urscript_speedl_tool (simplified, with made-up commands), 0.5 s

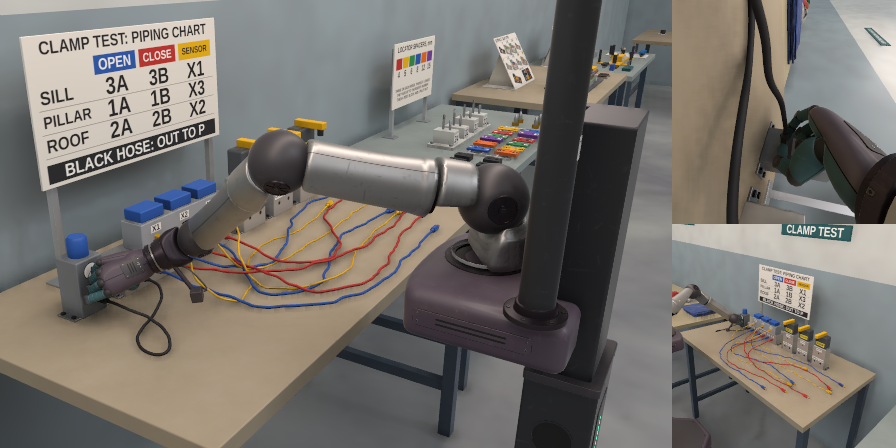R -462 637 1202, -72 59 37, -53 -12 -84, 1, tips 21 39 105, 19 64 108, 6 45 63, -10 43 56, -23 42 51. Base. Camera 671, 1 37 93, 100 -2 0

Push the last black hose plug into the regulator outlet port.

speedl(in_tool([0.008, 0.017, -0.010, -0.02, 0.01, -0.01]), a=5)
rq_move(251)
set_thumb([0.002, -0.042, 0.026])
set_index([-0.007, 0.050, 0.027])
set_middle([0.000, 0.000, 0.000])
set_ring([0.000, 0.000, 0.000])
set_little([0.000, 0.000, 0.000])
set_base([0.000, 0.000, -0.004])
